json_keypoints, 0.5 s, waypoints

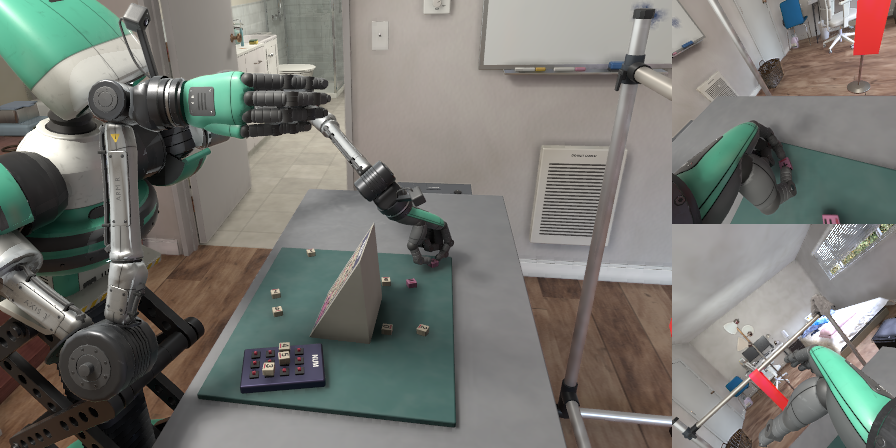R 498 8 440, 55 83 -13, 84 -53 15, 96, tips 15 -12 123, 21 106 124, 4 106 125, -13 107 122, -28 104 102. L 604 347 23, 20 -14 -97, -56 -83 1, 5, tips 18 -32 107, 18 -60 108, 6 -43 70, -9 -40 63, -21 -39 56. Camera 837 -592 575, -39 81 -43, 91 42 -4
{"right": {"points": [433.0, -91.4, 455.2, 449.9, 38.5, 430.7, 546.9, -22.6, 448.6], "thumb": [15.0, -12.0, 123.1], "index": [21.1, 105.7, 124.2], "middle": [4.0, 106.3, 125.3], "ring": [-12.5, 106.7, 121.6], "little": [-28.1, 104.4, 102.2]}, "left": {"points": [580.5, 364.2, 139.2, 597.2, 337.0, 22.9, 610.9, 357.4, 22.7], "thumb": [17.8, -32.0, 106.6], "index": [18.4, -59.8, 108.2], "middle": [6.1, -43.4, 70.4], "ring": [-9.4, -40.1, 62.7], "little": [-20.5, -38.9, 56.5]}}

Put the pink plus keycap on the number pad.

{"right": {"points": [432.6, -91.5, 455.4, 449.6, 38.4, 430.9, 546.6, -22.7, 448.8]}, "left": {"points": [585.9, 369.4, 212.9, 597.3, 340.6, 96.5, 612.1, 354.1, 96.3], "thumb": [17.7, -35.5, 104.6], "index": [19.2, -54.7, 105.9], "middle": [6.2, -43.5, 64.6], "ring": [-10.4, -40.2, 58.6], "little": [-20.5, -39.5, 53.4]}}
